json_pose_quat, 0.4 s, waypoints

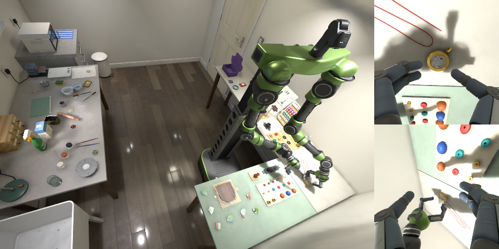R 431 222 211, 60 34 -72, -71 -17 -68, 90, tips 0 -54 145, 12 53 147, -12 53 147. L 482 408 121, -1 0 -100, 100 4 -1, 52, tips 0 35 133, 12 -33 135, -12 -36 135. Base. Camera 606 -860 1342, -55 25 -80, 24 96 14
{"right": {"position": [0.431, 0.222, 0.211], "rotation": [0.341, -0.748, 0.548, -0.154], "gripper": 0.090, "thumb": [0.000, -0.054, 0.145], "index": [0.012, 0.053, 0.147], "middle": [-0.012, 0.053, 0.147]}, "left": {"position": [0.482, 0.408, 0.121], "rotation": [0.004, -0.694, -0.720, 0.003], "gripper": 0.052, "thumb": [0.000, 0.035, 0.133], "index": [0.012, -0.033, 0.135], "middle": [-0.012, -0.036, 0.135]}, "base": [0.000, 0.000, 0.000]}

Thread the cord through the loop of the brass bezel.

{"left": {"position": [0.471, 0.430, 0.149], "rotation": [0.000, -0.936, -0.353, 0.002], "gripper": 0.054, "thumb": [0.000, 0.036, 0.133], "index": [0.012, -0.035, 0.135]}}
